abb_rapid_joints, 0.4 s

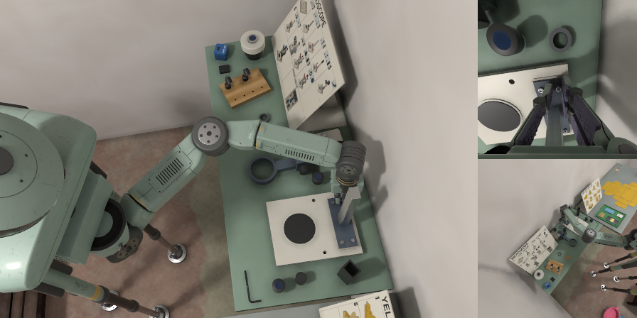R joints -60 103 100 66 70 83 -105, 806 273 52, 5 -8 -100, 98 19 3, 16. Torso joints 599. Base. Camera 708 -187 1295, -18 39 -90, 97 21 -10
MoveAbsJ [-60.0,102.7,100.0,66.1,69.8,83.2,-105.3], vmax, fine, tool0;
g_MoveTo 16.0;
Set_torso [599.0];
Set_base [0.0,0.0,0.0];

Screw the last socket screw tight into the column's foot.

MoveAbsJ [-59.7,103.9,101.8,66.1,68.0,82.1,-126.8], vmax, fine, tool0;
Set_base [0.0,-0.1,0.0];
